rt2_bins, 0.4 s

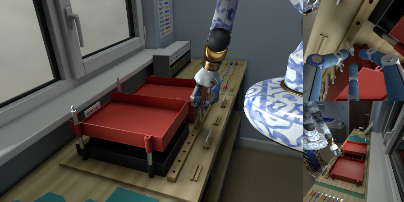R 393 -65 105, 24 0 -97, 97 1 24, 23, tips 0 -19 147, 17 9 146, -17 9 147. Base. Camera 185 745 519, 41 -81 -42, -90 -42 -8

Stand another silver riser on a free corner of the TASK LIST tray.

0 128 129 100 128 128 128 215 128 128 128 128 128 128 128 128 128 128 128 128
